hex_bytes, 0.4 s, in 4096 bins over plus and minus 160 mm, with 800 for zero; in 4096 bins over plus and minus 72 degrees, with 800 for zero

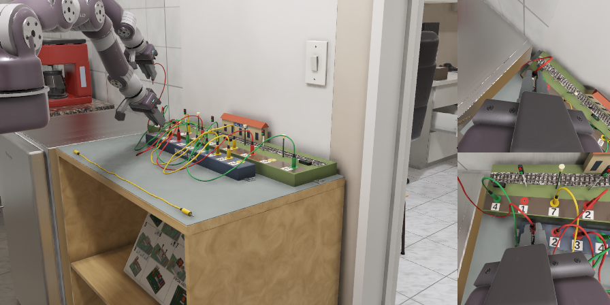R -233 326 1559, 40 74 54, 81 0 -59, 10. L -271 185 1679, 22 75 63, 95 0 -33, 9. Base. Camera 408, 0 27 96, 100 1 0

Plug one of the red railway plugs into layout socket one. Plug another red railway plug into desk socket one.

7EB806805800800800FF1800800800800800800FFF800800800
